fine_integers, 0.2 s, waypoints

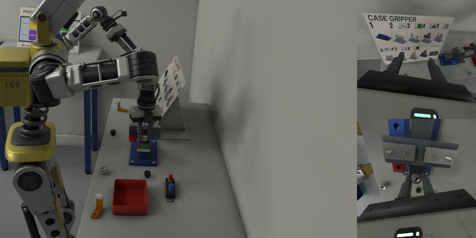R 384 -86 108, 0 0 -100, 100 10 0, 26. L 393 354 329, 66 -34 -67, -46 -89 0, 62. Base. Camera 99 -1420 821, 27 87 -42, 96 -26 8
38353,-8621,10805,-21103,-23220,-16,2640,39306,35431,32891,26283,-6384,11717,6238,0,0,0

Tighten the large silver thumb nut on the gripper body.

38369,-8660,10900,-21197,-23139,-23,33,39286,35433,32911,26281,-6383,11720,6238,0,-2,-4
